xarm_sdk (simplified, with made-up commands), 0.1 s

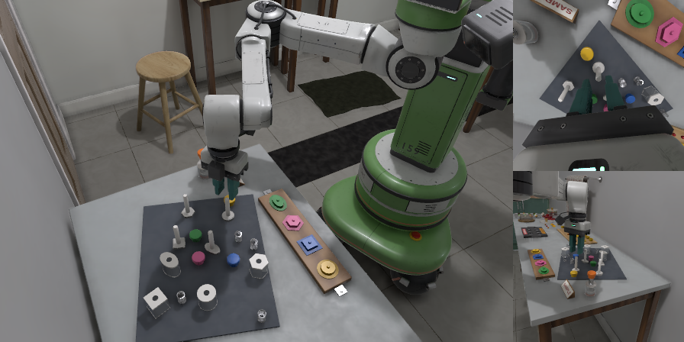R 762 -210 104, 0 0 -100, -23 97 0, 27. Base. Camera 1213 256 802, -55 -46 -70, -64 77 1
arm.set_servo_cartesian([762.0, -209.9, 104.1, -179.9, 0.0, -166.8])
arm.set_gripper_position(245)
base.move(0.0, 0.0, 0.0)

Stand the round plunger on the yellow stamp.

arm.set_servo_cartesian([762.2, -210.0, 101.8, -180.0, -0.1, -166.8])
